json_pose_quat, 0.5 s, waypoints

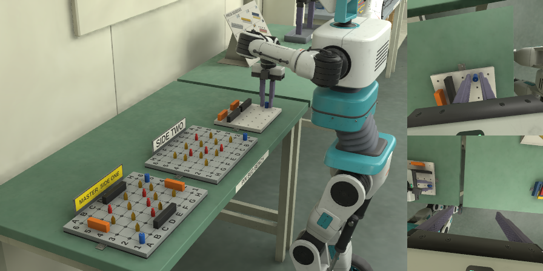R 360 -423 279, 0 0 -100, 0 -100 0, 128. L 397 -125 18, 0 0 -100, -100 -6 0, 25. Base. Camera -422 1834 856, 45 -79 -42, -87 -50 -1
{"right": {"position": [0.360, -0.423, 0.279], "rotation": [0.000, -1.000, 0.001, 0.000], "gripper": 0.128}, "left": {"position": [0.397, -0.125, 0.018], "rotation": [0.000, -0.727, 0.687, 0.000], "gripper": 0.025}, "base": [0.000, 0.000, 0.000]}

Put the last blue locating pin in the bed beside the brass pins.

{"left": {"rotation": [0.001, -0.726, 0.687, -0.001], "gripper": 0.000}}
